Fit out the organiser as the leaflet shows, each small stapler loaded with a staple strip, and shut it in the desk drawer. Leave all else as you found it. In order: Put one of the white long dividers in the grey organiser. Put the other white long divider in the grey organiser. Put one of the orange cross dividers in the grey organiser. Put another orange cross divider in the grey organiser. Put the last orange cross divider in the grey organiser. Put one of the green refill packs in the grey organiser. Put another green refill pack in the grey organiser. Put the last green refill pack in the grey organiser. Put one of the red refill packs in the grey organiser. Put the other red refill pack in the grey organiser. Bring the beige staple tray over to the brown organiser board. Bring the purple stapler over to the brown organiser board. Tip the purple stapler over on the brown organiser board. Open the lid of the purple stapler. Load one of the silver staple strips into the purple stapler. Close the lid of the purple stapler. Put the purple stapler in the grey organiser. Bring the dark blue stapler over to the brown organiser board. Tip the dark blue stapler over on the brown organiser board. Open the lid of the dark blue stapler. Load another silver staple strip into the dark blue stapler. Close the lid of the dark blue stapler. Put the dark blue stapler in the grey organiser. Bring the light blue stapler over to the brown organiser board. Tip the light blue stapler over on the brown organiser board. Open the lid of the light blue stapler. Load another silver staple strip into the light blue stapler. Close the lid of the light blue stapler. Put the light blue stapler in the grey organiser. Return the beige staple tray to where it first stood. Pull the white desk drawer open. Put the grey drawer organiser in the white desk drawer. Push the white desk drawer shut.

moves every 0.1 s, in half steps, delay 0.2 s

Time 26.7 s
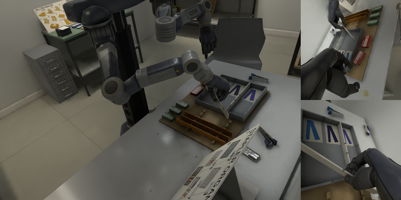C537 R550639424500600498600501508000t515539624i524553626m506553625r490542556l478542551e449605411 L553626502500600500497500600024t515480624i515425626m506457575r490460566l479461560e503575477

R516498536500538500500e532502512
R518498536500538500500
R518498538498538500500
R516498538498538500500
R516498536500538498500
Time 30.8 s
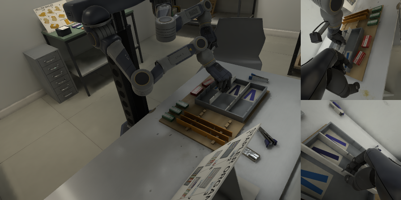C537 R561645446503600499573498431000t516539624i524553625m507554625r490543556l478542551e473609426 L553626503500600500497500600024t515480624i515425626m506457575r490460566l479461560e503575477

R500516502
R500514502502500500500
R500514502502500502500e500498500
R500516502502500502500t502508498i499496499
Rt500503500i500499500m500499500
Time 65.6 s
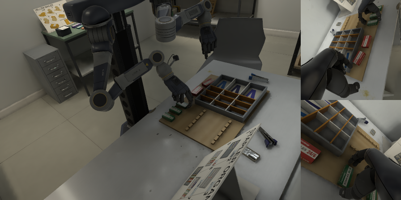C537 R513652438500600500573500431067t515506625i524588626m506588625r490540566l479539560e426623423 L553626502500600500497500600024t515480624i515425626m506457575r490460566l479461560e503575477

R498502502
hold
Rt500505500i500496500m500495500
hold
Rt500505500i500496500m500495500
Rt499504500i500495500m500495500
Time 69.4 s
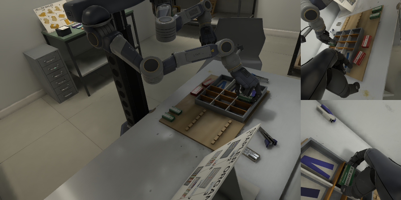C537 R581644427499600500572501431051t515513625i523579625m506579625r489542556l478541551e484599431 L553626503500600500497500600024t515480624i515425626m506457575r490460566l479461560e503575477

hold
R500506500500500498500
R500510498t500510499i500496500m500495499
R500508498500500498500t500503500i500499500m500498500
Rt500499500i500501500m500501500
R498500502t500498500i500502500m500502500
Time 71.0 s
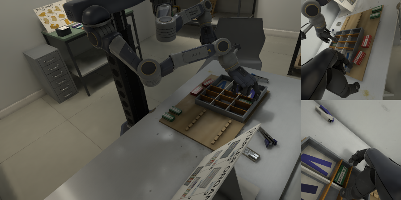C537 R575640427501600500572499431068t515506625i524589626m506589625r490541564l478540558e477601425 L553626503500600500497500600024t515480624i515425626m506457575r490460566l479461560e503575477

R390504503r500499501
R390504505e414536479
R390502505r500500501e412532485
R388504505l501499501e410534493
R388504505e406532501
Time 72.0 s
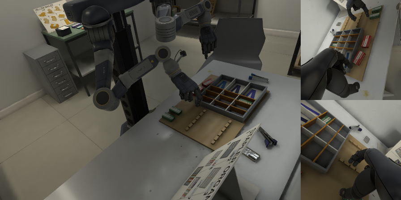C537 R515641428502600500572499431067t515506625i524588626m506588625r490540566l479539560e424621421 L553626503500600500497500600024t515480624i515425626m506457575r490460566l479461560e503575477

R474536504
R494528502
hold
hold
hold
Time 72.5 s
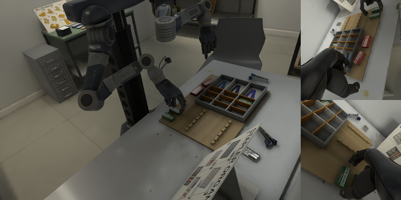C537 R504648428501600500572500431067t515506625i524588626m506588625r490540566l479539560e413624427 L553626502500600500497500600024t515480624i515425626m506457575r490460566l479461560e503575477

R498512504
R500524504
R500522504500500502500
R500516502
R500510502
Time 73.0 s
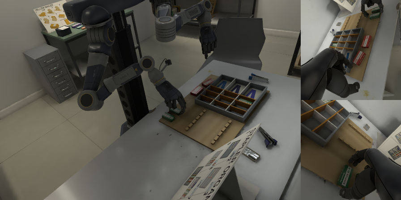C537 R503651429500600500572500431067t515506625i524588626m506588625r490540566l479539560e412625428 L553626502500600500497500600024t515480624i515425626m506457575r490460566l479461560e503575477

hold
hold
Rt500503500i500497500m500496500
Rt500504500i500496500m500495500
Ri500496500m500495500
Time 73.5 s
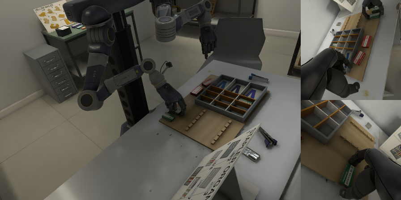C537 R503653429500600500572500431066t515506625i524587626m506587625r490540566l479539560e411625429 L553626502500600500497500600024t515480624i515425626m506457575r490460566l479461560e503575477

Rt500503500i500496500m500495500
Rt500504500i500496500m500495500
Ri500495500m500495500
Rt500504500i500495500m500495500
Rt500499500i500495500m500500499
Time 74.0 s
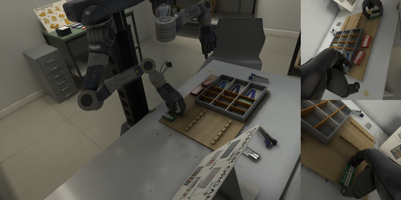C537 R504653429500600500572500431054t515512625i524580626m506580626r490540566l479539560e411625429 L553626502500600500497500600024t515480624i515425626m506457575r490460566l479461560e503575477

Rt500502500i500499500m500499500
Rt501507499i500498499m500497499r500500498l500501498
Rt501512499i500497499m500494499r500500497l501500497
Rt501512499i499495500r500500497l501500497
R500492502t500512499i499493500m500493499r500500497l501500497
R500460502r500500497
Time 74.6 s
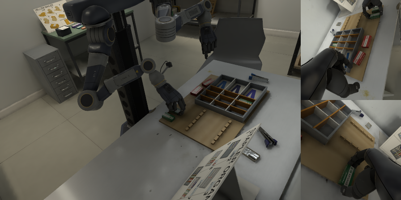C537 R504653429500600500572500431051t515512624i524579625m506578625r490540564l479539558e411625429 L553626502500600500497500600024t515480624i515425626m506457575r490460566l479461560e503575477

R506432502r500500497l500500498e536484470
R536444508i500494499r500500497l500500498e568482461
R570470515e596486465
R594488519t501513499r500501497l500501498e608484473
R604496519e610480483
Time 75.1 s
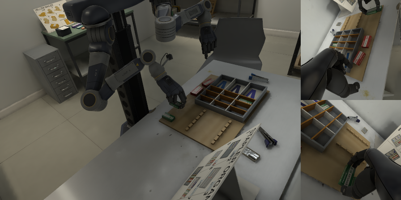C537 R509642430500600500573500431050t515512624i524578626m506578625r490540560l479539554e426622422 L552626502501600500497500600024t515480624i515425626m506457575r490460566l479461560e503575477

R606500521e606476493
R606500521498500498500r500501499l500501499e600474501
R606500521e596470509
R606502519e592468515
R606502519r500501499l500501499e590468523
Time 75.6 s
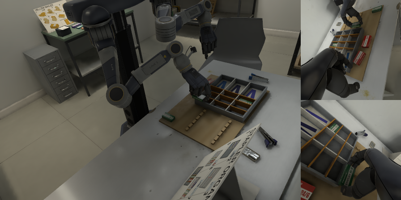C537 R538641435499600500572501431050t515512624i524578625m507578625r490541557l478541552e455614420 L553626502500600500497500600024t515480624i515425626m506457575r490460566l479461560e503575477

R602500519e584466527
R584502515
R562504509
R532508504
R508510498
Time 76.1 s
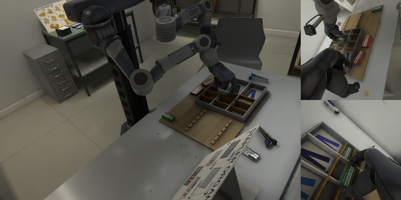C537 R565642440499600500572501431050t515512624i524578625m507578625r490542556l478542551e476606428 L553626503500600500497500600024t515480624i515425626m506457575r490460566l479461560e503575477

R498508498
R498502498
hold
hold
R498502500
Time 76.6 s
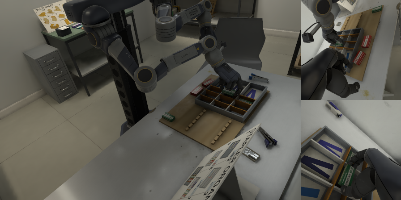C537 R568644440500600500572500431050t515512624i524578625m507578625r490542556l478542551e476607428 L553626503500600500497500600024t515480624i515425626m506457575r490460566l479461560e503575477

R498506500
R498508500
R498508502t501509499i499496499m500495499
R498504502t500503500i500499500m500498500
Rt500499500i500501500m500501500
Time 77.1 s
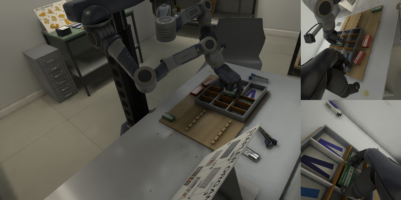C537 R567646440500600500572500431051t515512624i524578625m507578625r490542556l478542551e476607428 L553626503500600500497500600024t515480624i515425626m506457575r490460566l479461560e503575477

Rt500498500i500502500m500502500
Rt500497500i500503500m500503500
Rt500496500i500504500m500504500
Rt500497500i500506500m500506500r500500503l501498504
Rt500499500i500504500r500499504l500499503
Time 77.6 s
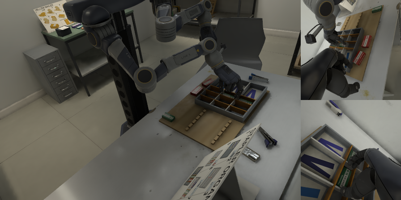C537 R567646440500600500572500431058t515508625i524582625m507581626r490542556l478542551e476608428 L553626503500600500497500600024t515480624i515425626m506457575r490460566l479461560e503575477

R496496500t500498500i500504500m500505500r500498507l500498505
R482476496l500499503
R462458490t500499500r500499504l500500503
R432468483l501500502e450508467
R404492475r500500502e424526465
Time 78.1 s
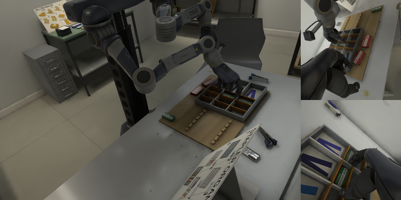C537 R563641439500600499572500431067t515506625i524587625m507588626r490540564l478540557e473607426 L553626503500600500497500600024t515480624i515425626m506457575r490460566l479461560e503575477

R394502471l500500501e410536471
R394502471l500500501e406534479
R394502473l500500501e402532487
R394504473e398530495
R394504471e394528503
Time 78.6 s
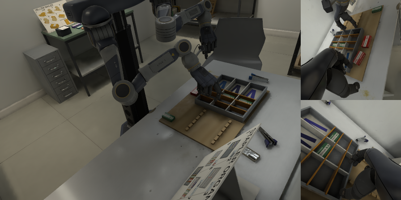C537 R536640431501600500572499431067t515506625i524587625m507588626r490540566l478540559e448616419 L553626502500600500497500600024t515480624i515425626m506457575r490460566l479461560e503575477

R394504471e392524513
R394504473e390520523
R396504473e388516533
R402506475e393510541
R414512479e405504547
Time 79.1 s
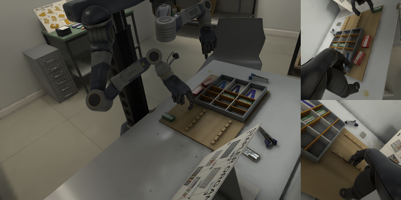C537 R507641423501600499572499431067t515506625i524587625m507588626r490540566l478540559e417623424 L553626502500600500497500600024t515480624i515425626m506457575r490460566l479461560e503575477

R448526489
R482534496
R498524500
hold
hold
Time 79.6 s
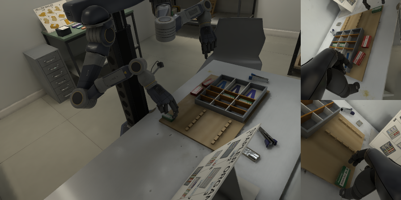C537 R494647419500600500573500431067t515506625i524587625m507588626r490540566l479540559e402624434 L553626502500600500497500600024t515480624i515425626m506457575r490460566l479461560e503575477

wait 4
R500498504
hold
hold
hold
R502512500502500500500
R504526500502502500500
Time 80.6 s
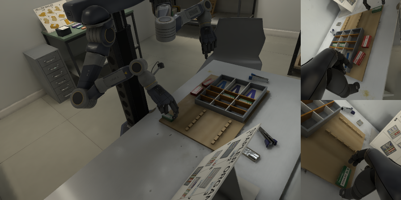C537 R494647420500600500572500431067t515506625i524587625m507588626r490540566l478540559e402624434 L553626502500600500497500600024t515480624i515425626m506457575r490460566l479461560e503575477

R502526502
R500518502
R500508502
hold
hold
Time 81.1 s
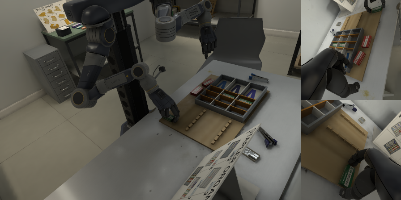C537 R495653419500600501572501431067t515506625i524587625m507588626r490540566l478540559e401626436 L553626502500600500497500600024t515480624i515425626m506457575r490460566l479461560e503575477

Rt500504500i500496500m500496500
Ri500495500m500495500
Rt500504500i500495500m500495500
Rt500504500i500495500m500495500
Rt500504500i500495500m500495500
Rt500504500i500495500m500494500
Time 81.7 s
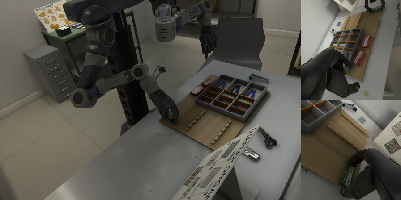C537 R495653419500600501572501430058t515510625i524582625m507583626r490540566l478540559e401626436 L553626502500600500497500600024t515480624i515425626m506457575r490460566l479461560e503575477

Rt500499500i500499500m500494500
Rt500503500i500499500m500499500
Rt500508500i500497500m500498499r500500498l500500499
Rt501514498i499495499m500496498r500500497l501500497
R500494502
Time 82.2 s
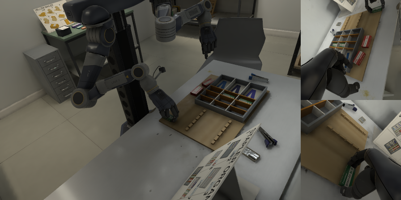C537 R495653419500600501572501430052t515511625i524578626m507579626r490540565l478540559e401626436 L553626502500600500497500600024t515480624i515425626m506457575r490460566l479461560e503575477

R500462502i499493499m499493498r500500497l501501498
R506432506r500500497l500500498e530486462
R532442522t500512499m500493499l500500498e559488449
R562468537m500494499r500500497l500500498e587496453
R583488547e606498461
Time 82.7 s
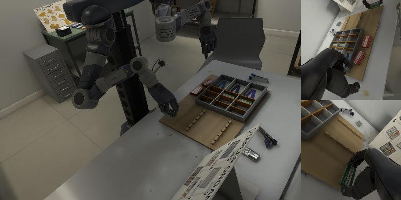C537 R498642421500600501572500430050t515513624i523578625m506578625r491540561l479540555e408624429 L552626502500600500497500600024t515480624i515425626m506457575r490460566l479461560e503575477

R593496553r500501497l500501498e614494469
R595500557e614490479
R595500557e612486491
R595500557r499501499l500501499e608482499
R595498555e604478507
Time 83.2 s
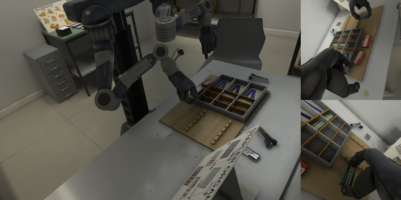C537 R523641435499600501572501430051t515512624i523578625m506578625r491541557l479541552e439621422 L553626502500600500497500600024t515480624i515425626m506457575r490460566l479461560e503575477

R595500555e600476515
R593500555500498498500r500502499l500500499e594474523
R585502551e582476527
R573504543e566478527
R542508525
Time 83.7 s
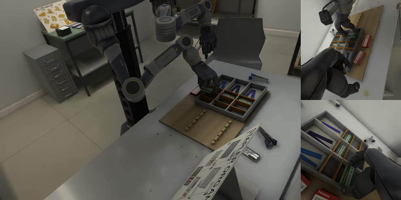C537 R549642449499600501572501431051t515512624i523578625m506578625r490543556l478542551e467614427 L553626503500600500497500600024t515480624i515425626m506457575r490460566l479461560e503575477

R514510508
hold
R496502500
hold
hold
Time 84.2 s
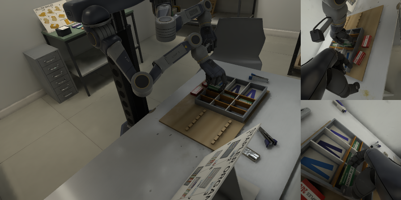C537 R554644453500600501572501431051t515512624i523578625m506578625r490543556l478542551e471613430 L553626503500600500497500600024t515480624i515425626m506457575r490460566l479461560e503575477

R498502500
R498506500498500498500
R498508500
R498508502t500509499i500495499m500496499
Rt500503500i500498500m500498500
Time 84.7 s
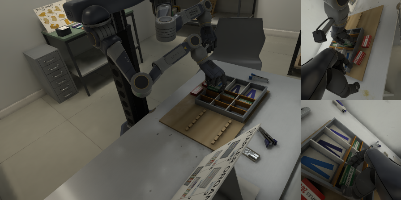C537 R554645452501600500572499431051t515512624i523578625m506578625r490543556l478542551e470614430 L553626503500600500497500600024t515480624i515425626m506457575r490460566l479461560e503575477

Rt500499500i500501500m500501500
Rt500498500i500502500m500502500
Rt500497500i500504500m500504500
Rt500496500i500504500m500504500
Rt500497500i500505500m500505500r500498504l500498504
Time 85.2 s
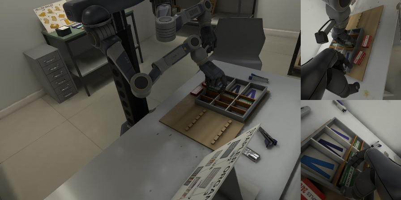C537 R554646453501600500572499431056t515510624i524580625m506581625r490543556l478542551e470614430 L553626503500600500497500600024t515480624i515425626m506457575r490460566l479461560e503575477

Rt500499500r500499504l500499503
Rr500498506l501498506
Ri500501500r500500504l501500503
R500496502500498500500t500497500i500504500m500504500r500500503l500500503
R498476508500490500500t500494500i500507500m500507500r500500502l500500502
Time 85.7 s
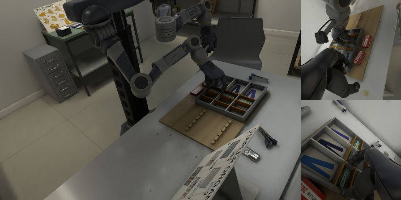C537 R554646453501600500572499431063t515507624i524585625m506586625r490541562l479540556e470614430 L553626503500600500497500600024t515480624i515425626m506457575r490460566l479461560e503575477

R496458516500476500500r500500502
R494470528498456500500
R494492538498440500500r500500502l501500501e478496478
R495502542500434500500r500499501e476496476
R495502542500434500500r500499501e478496480
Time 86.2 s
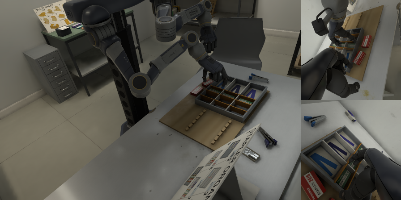C537 R554640458500600499590499457076t514502624i524592625m506592625r490541565l479539559e468613426 L553626503500600500497500600024t515480624i515425626m506457575r490460566l479461560e503575477

R493502544500432500500
R493502544502432500500
R495502544502432500500
R494502540500434500500
R494508534500444500500
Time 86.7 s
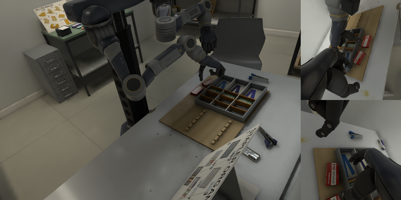C537 R552641470500600500598500521076t514501624i524592625m506592625r490540566l479540559e464611422 L553626503500600500497500600024t515480624i515425626m506457575r490460566l479461560e503575477

R496514528500454500500e508490498
R498522518500474500500
R498528508
R496520502
R498506500500500500500
